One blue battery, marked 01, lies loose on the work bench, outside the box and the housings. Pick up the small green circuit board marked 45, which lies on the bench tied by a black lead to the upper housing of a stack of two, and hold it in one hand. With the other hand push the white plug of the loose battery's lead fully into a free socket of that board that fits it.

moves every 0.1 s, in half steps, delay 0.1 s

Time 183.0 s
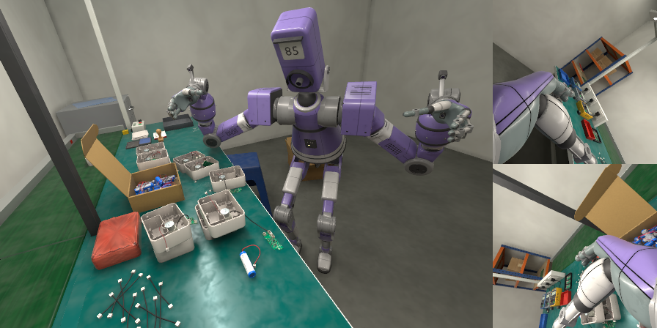C527 R444537453543497410416534459096t515488623i521606624m504606625r487607622e448599537 L610551393406506467466494594096t515512623i521394624m504394625r487393622e660617460

hold
Lm500502500
Li498500500m500519499r500511501
Li496500500m500544485r500542494
Li495500500m502555462r502563467
Lm502540456r503550448
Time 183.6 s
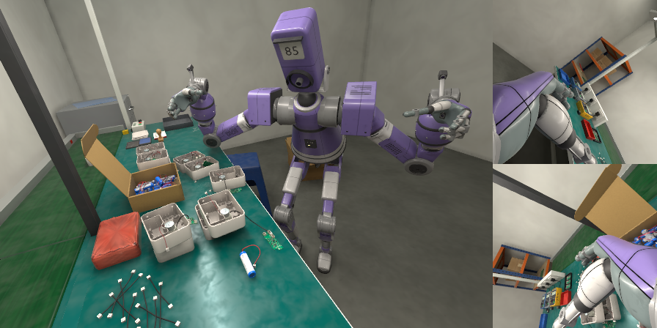C527 R444537453543497410416534459096t515488623i521606624m504606625r487607622e448599537 L610551393406506467466494594085t515512623i518395624m504428617r487423620e660617460

Li498500500r503523456
Lr501504479
Lm500501494r500500492
Lm500500495
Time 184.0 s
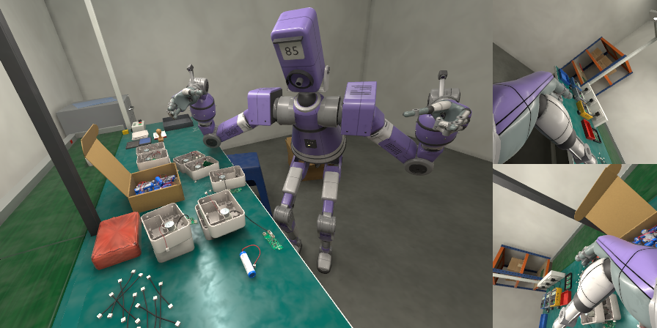C527 R444537453543497410416534459096t515488623i521606624m504606625r487607622e448599537 L610551393406506467466494594071t515512623i515395624m506457579r490461570e660617460

Rm500498500
Ri498500500m500481499r500489501
Ri496500500m500456485r500458494
Ri495500500m502445462r502437467
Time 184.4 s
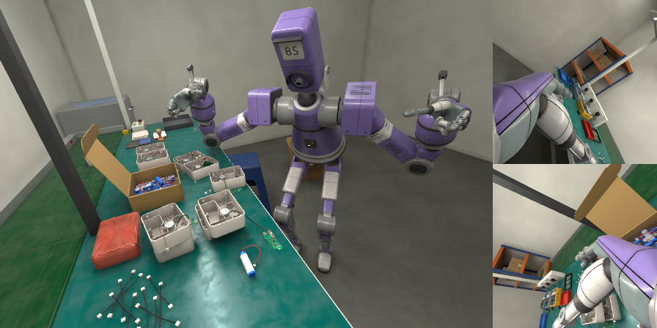C527 R444537453543497410416534459096t515488623i520606624m504594625r487599622e448599537 L610551393406506467466494594072t515512623i515395624m506456574r490460566e660617460

Rm502459456r503450448
Ri498500500m502483469r502478458
Rr501496480
Rm500499494r500499493
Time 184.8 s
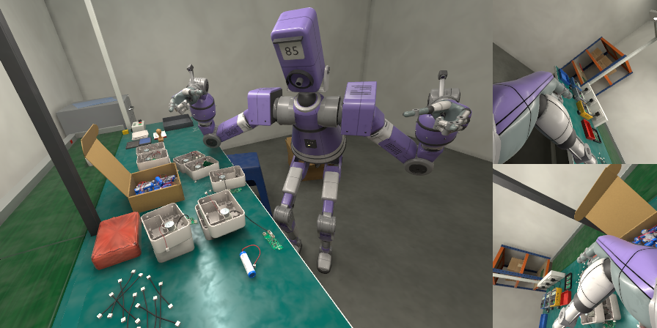C527 R444537453543497410416534459071t515488623i516605624m506544579r490540573e448599537 L610551393406506467466494594072t515512623i515395624m506456574r490460566e660617460

Ri500499500m500500496r500500494
R511498487500494500500t500506501i500494501r500501496 L487516483497506492500t500494501i500505501
R530496466500484500500t500511501i500489501 L465542456495514482500t500489501i500511501
R543494453500478498500t500512501i500486498 L450560437492518474500t500488501i500512501
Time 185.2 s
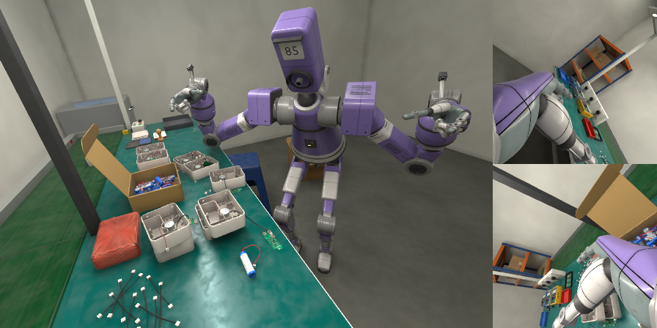C527 R446537452546497411417534456066t515491624i516601625m506544575r490540566e448599537 L607554391405510469469497595066t515509624i515398625m506456574r490460566e660617460

R545494451500476496500t500511499i500486492 L444564438492518472500t500487500i500513500
R545494453502474496500t500511493i500487484 L440564440492516470500t500487500i500513500
R545494455502474494500t500512485i500489485 L438564442492514472500t500487500i500513500
R545494457501476492500t501510484i501491491 L436566444490514473500t500487500i500513500
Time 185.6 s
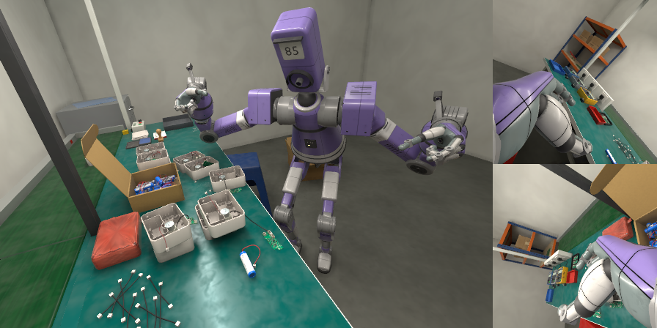C527 R456535442561497421427537442039t515508621i516581613m506544575r490540566e444592536 L595568378406528481482507598041t515492624i516416625m506456574r490460566e661614456

R542496461499478490500t501509489i501496498 L435566450490512475500t500489500i500511500
R538496463499480486500t500505495i500497500 L429566455492508476500t500492500i500505500
R534496466501480484500t500503498 L425566461492504476500t500499500i500503500
R530494468501482482500 L422566469493500478500t500498500i499502500
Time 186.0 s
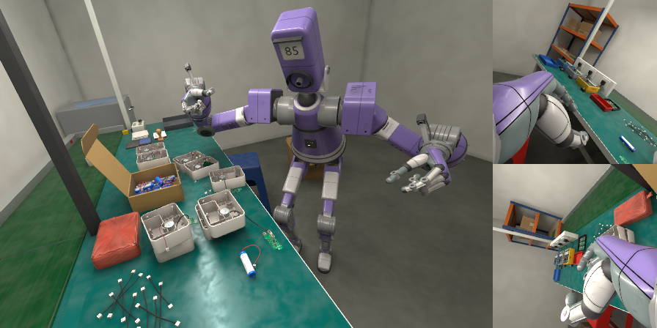C527 R466534434572491431440543432026t516518607i516574608m506544575r490540566e442584536 L581582368411543487492515599023t515480624i516427625m506457574r490460566e663608448

R524492470499484480500t500504500i501496499m500500498r500500499 L418564477493496482500t500497499i500505499r500500499e469512452
R516490473499488478500t500502500i500499500m500500499r500501500 L415562490493492486500t501485497i501515497m500500498r500500497e445542458
R511488477499490478500t500502500i500497499r500500499 L410560502495488488500t500497500i500503500m501500500r500499500e424566467
R505486480498492476500i499502500m500500501r500500501 L409554516497482492500t501490498i501509498m500500498r500499499
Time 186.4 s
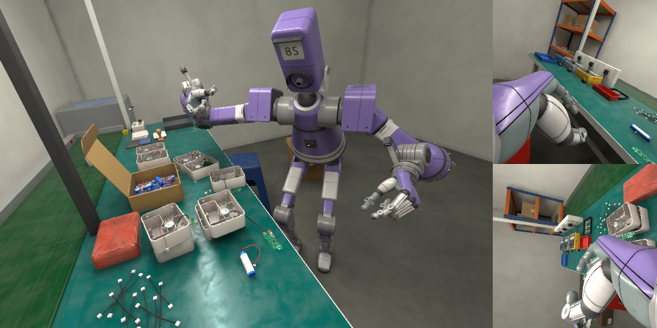C527 R470532428577480439455550426022t516521606i517572607m506544573r490541566e440575536 L564596364417553482491520598010t516472623i516436624m506457573r490460565e657610438

R497486482498496474500i500502500e498476500 L408548528500476498500t499507502i499492502m500500502r500500501
R491486485496498474500t500499500e497496486 L411542542502470502500
R489482485496498476500e495512478 L415532552504466506500
R485480487496500476500 L424524559507464508500t500503500r500500501e364566537
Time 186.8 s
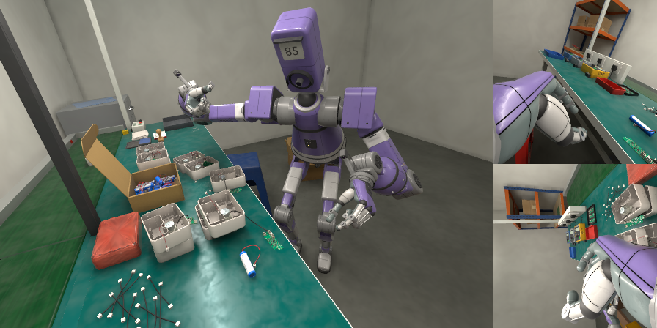C527 R470528425574465443467556424022t516521606i517573607m506544574r490540566e440570536 L546606370423554467474520595018t515476625i515430626m506457574r490460565e634628437

R483480487496500476500 L432518561509464509500e371552543
R479480489494502474500 L440514562511464511500e379538546
R477478491494502476500 L444510562511466511500e398518533
R476480494494502476500 L448508564511468511500e410508528
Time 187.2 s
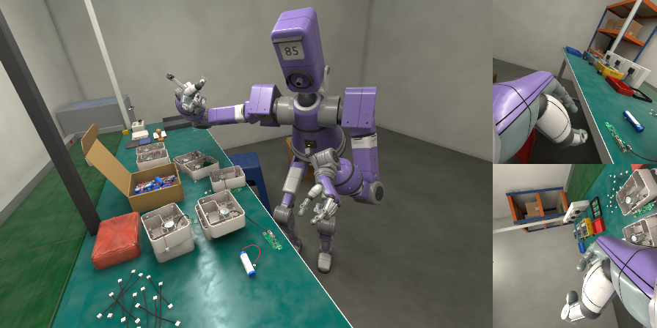C527 R466523422567451444477558422023t516520606i517573607m506544574r490540566e439573532 L532610382429551452449510586020t515478624i515429626m506457575r490460566e607640446

R474478494494502476500 L452504561511468513500e408504536
R480484495495502480500 L465502546511476509500e426502535
R490492499 L485500521504488504500e467500516
hold
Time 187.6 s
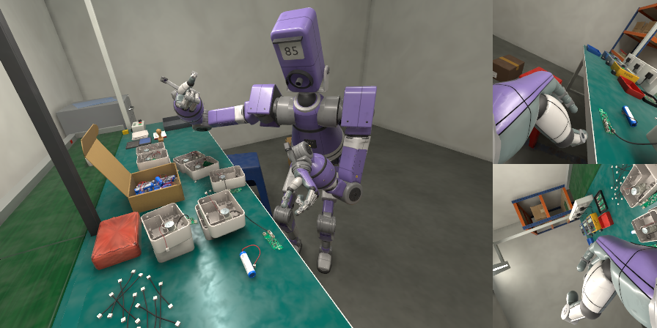C527 R461519421558440445485558420023t516520606i517573607m506544574r490540566e439575530 L524610393435550442433500575020t515478624i515429626m506457575r490460566e589641453

hold
Lm500502500
Lm500502504
Lm500499508
Lm499498508
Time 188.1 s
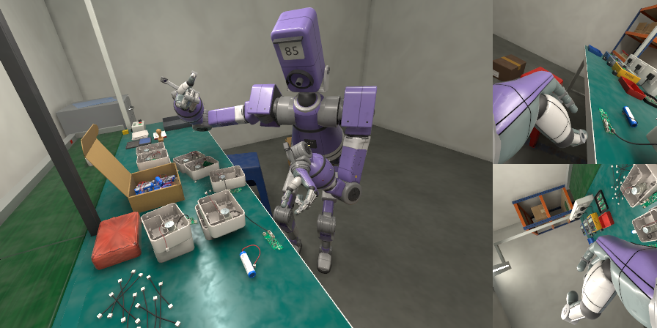C527 R461519421558440445485558420023t516520606i517573607m506544574r490540566e439576530 L524610393436550442433500574019t515478624i515429626m506459577r490460566e588641453

Lm499499507
Lm500501506
Lm500501505
Lm500501505
Lm500500505
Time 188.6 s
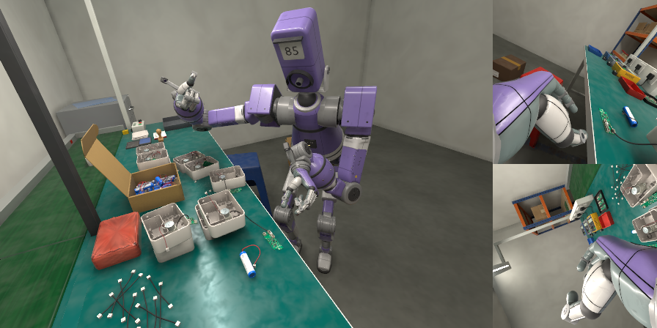C527 R461519421558440445485558420023t516520606i517573607m506544574r490540566e439576530 L524610393436550442433500574019t515478624i515429626m506458590r490460566e588641453

Lm500500505
Lm500500505
Lm500500505
Lm500500505
Lm500500505
R500498500500500496500 Lm499500505
R502496496499496486500 Lm499499505
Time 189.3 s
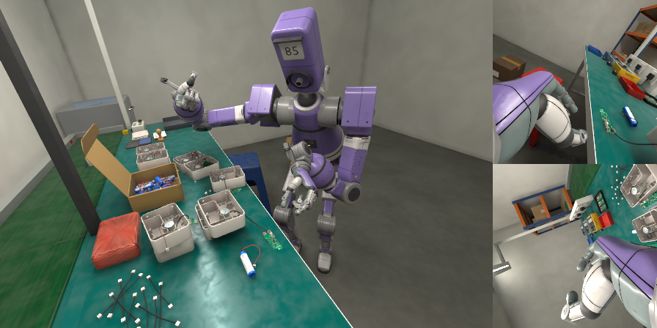C527 R461519421558440445485558420023t516520606i517573607m506544574r490540566e439576530 L524610393436550442433500574019t515478624i515429626m506459600r490460566e588641453

R501494490500490472500e497508490 Lm500499505
R501492484501486456500e497512480 Lm500499505
R501488480500480440500e498516472 L500500500m500499505
R500488472503474426500e498522464 Lm500498505
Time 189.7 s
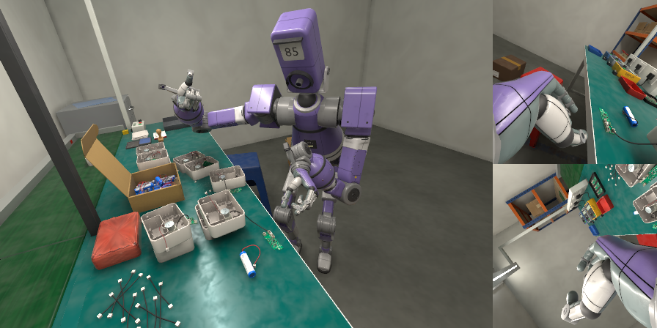C527 R460517419545427449506560420023t516520606i517573607m506544574r490540566e438577527 L524610393436550442433500574020t515478624i515429626m505457607r490460566e588641453

R497492460506470413500e499524452 Lm500498505
R496502446512466403500e498524444 Lm500498505
R501512430519462393500e500518436 Lm500498505
R510530415529458386500 Lm500498505
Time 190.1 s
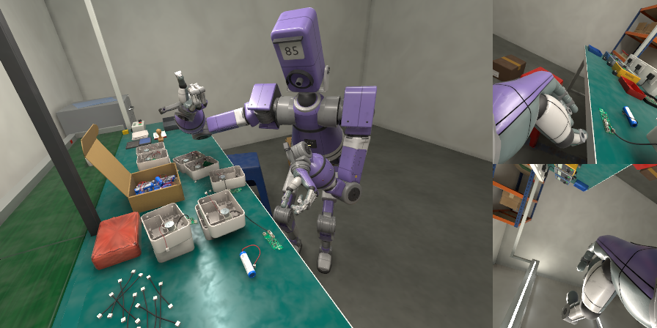C527 R458515410503414449558543431023t516520606i517573607m506544574r490540567e438582518 L524610393436550442433500574021t515478624i516429626m505455614r490460566e588641453

R525548400538454381500 Lm499497505
R549570389548454381500 Lm499497505
R576592383558456382500 Lm499496505
R601610391569460391500 Lm500496504
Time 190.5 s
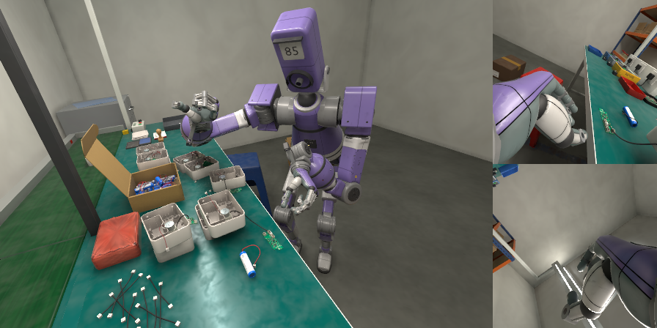C527 R464528387462451421592490462023t516520606i517573607m506544574r490540567e439584501 L524610393436550442433500574023t515478624i515429626m504451620r490460566e588641453

R624630404580464399500
R635640427586474410500
R629648449589484426500e529466420
R606648469590496442500e529456428
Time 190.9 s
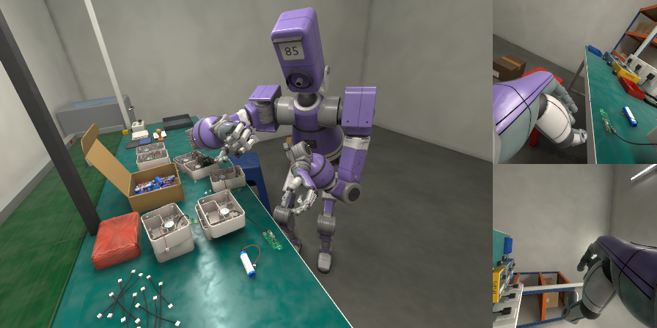C527 R491559368474529408576448462023t516520606i517573607m506544574r490540567e443579482 L524610393436550442433500574024t515478624i515429626m504448623r490460566e588641453

R569634485585506456500e528452440
R542616497578512469500e527456450
R526602506573516479500e527458456
R517586515565516486500e527462460
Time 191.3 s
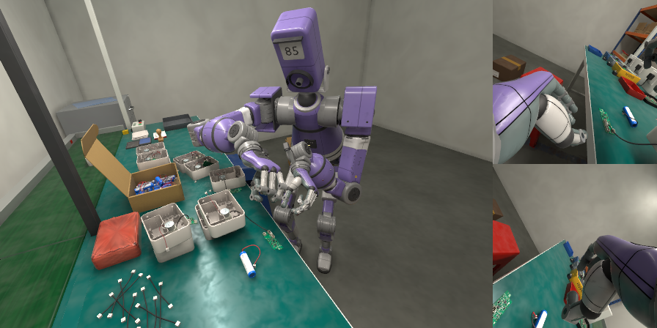C527 R504588366486581444558461429023t516520606i517573607m506544574r490540567e450571469 L524610393436550442433500574024t515478624i515429626m504448623r490460566e588641453

R511564521555516488500e524466468
R510550523549514491500e522470472
R507536522540512495500e521474477
R505528520532510498500e515480485
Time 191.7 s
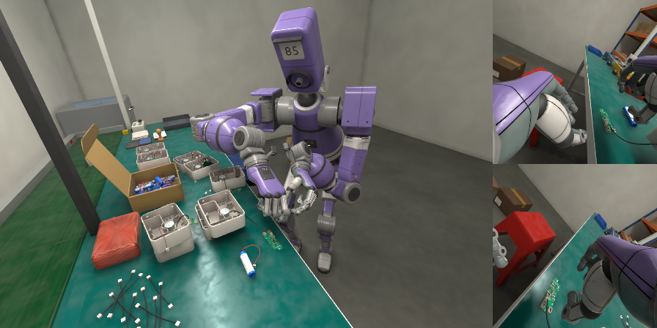C527 R507602372489597480548488413023t516520606i517573607m506544574r490540567e455564462 L524610393436550442433500574024t515478624i515429626m504448623r490460566e588641453

R503518516522508499500e511486489
R503510510514504499500e506490496
hold
hold
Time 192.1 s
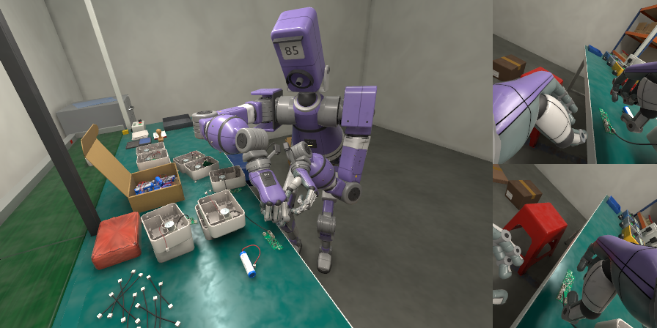C527 R508606375489599495543500410023t516520606i517573607m506544574r490540567e457561459 L524610393436550442433500574024t515478624i515429626m504448623r490460566e589641453

hold
L500500500
R500502500
R498516500
R496532498
R494544498
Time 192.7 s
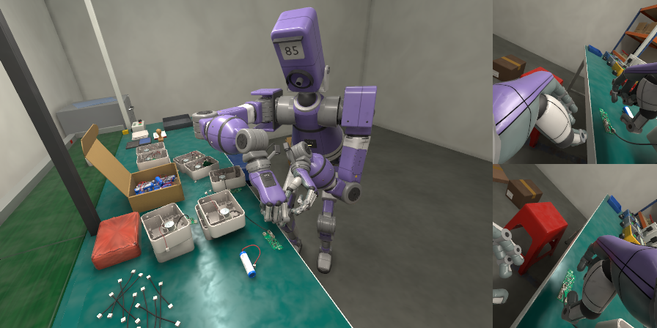C527 R508607375489599495543501410023t516520606i517573607m506544574r490540567e457561459 L524610393436550442433500574024t515478624i515429626m504448623r490460566e589641453

R492546499
R494536498
R496524498
R498516498
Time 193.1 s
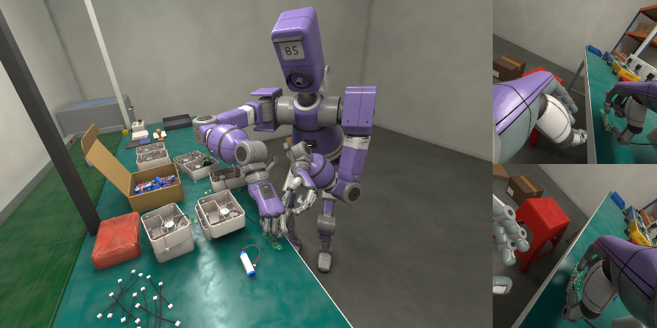C527 R506616375489599495543501410023t516520606i517573607m506544574r490540567e457566459 L524610393436550442433500574024t515478624i515429626m504448623r490460566e589641453

R498514500
R498510500
R500504500
hold
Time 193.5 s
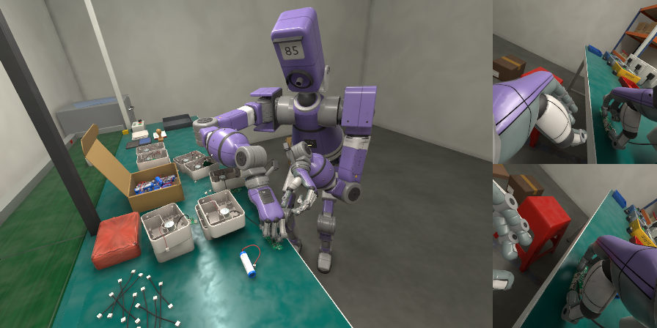C527 R506619375489599495543501410023t516520606i517573607m506544574r490540567e457568459 L524610393436550442433500574024t515478624i515429626m504448623r490460566e589641453

hold
hold
hold
hold
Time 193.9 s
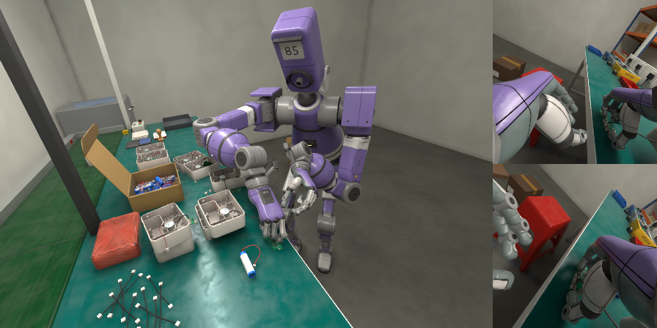C527 R506619375489599495543501410023t516520606i517573607m506544574r490540567e457568459 L524610393436550442433500574024t515478624i515429626m504448623r490460566e589641453

hold
hold
hold
hold
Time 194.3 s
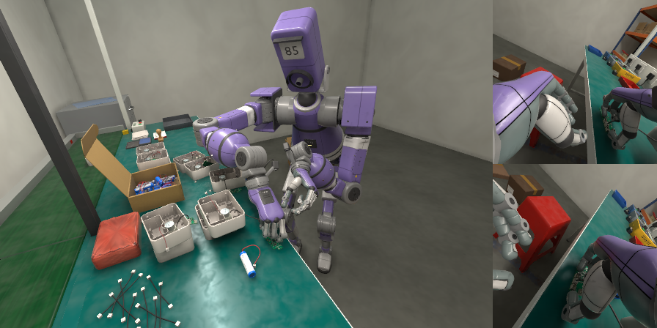C527 R506619375489599495543500410023t516520606i517573607m506544574r490540567e457568459 L524610393436550442433500574024t515478624i515429626m504448623r490460566e589641453

hold
hold
Rt501505500i501495500
hold
